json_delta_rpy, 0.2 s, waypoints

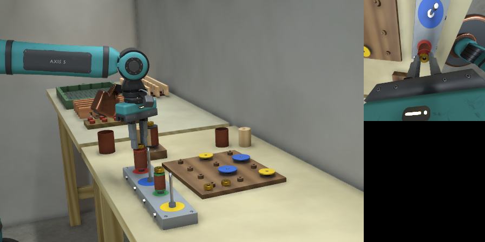R 476 -14 111, 1 0 -100, -86 -52 -1, 22. Camera 338 -1430 517, 18 95 -24, 98 -19 -5

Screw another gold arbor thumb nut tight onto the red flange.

{"arm": {"position": {"x": -0.3, "y": -0.1, "z": 0.2}, "rotation": {"roll": 0.0, "pitch": 0.1, "yaw": -57.1}, "grip": 0.00}}
